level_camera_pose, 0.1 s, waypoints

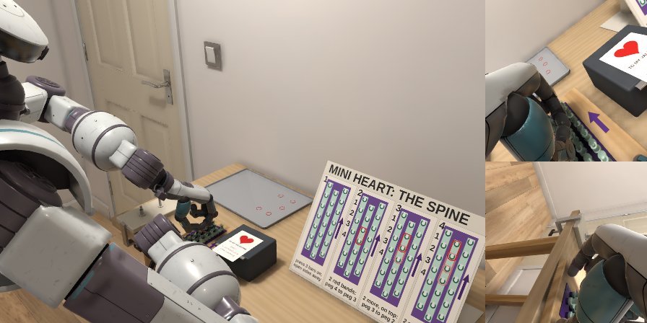R -219 800 1103, 42 75 52, -73 -6 68, 43, tips 13 15 151, 21 103 153, 9 54 93. L -156 778 1179, 7 100 -2, -85 5 -52, 0, tips 24 -49 133, 28 -63 135, 9 -56 79. Camera 832, -2 44 90, 100 5 0
R445700526542575552427494568043t500500500i500500500m500500500 L461695545507600498415505448000t500500500i500500500m500500500

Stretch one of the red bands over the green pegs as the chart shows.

R446704526541576550427495568049t513496502i502504501m500501500 L462695546507600498415504447000t502482490i503516489m500501501
